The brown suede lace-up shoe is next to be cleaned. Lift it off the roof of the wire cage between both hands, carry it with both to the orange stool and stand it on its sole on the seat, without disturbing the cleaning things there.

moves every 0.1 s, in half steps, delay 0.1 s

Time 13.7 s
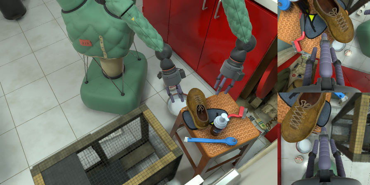C557 R540725393530583453462465414041e461623460 L589714397475592469404481521048e558594455

R492434497 L517400515
R493442496 L513412513
R495452497 L510428511
R497468498 L505452508
hold
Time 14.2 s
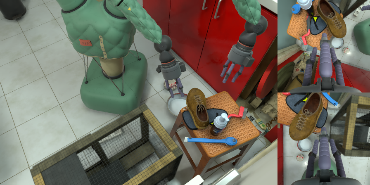C557 R538712392530583453462465414041e459613460 L592696400475592469404481521048e554583460

L501488503
R499494502
hold
hold
hold
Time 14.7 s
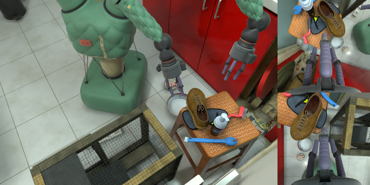C557 R538710391530583453462465414041e459611460 L593693400475592469404481521048e553581460

hold
hold
hold
hold
hold
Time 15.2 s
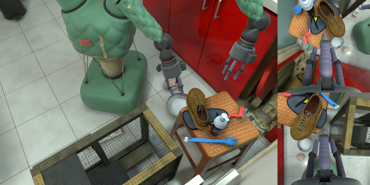C557 R538710391530583453462465414041e459611460 L593693400475592469404481521048e553581460

hold
hold
hold
hold
hold
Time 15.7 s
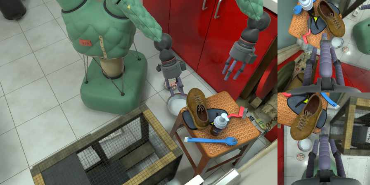C557 R538710391530583453462465414041e459611460 L593693400475592469404481521048e553581460

done
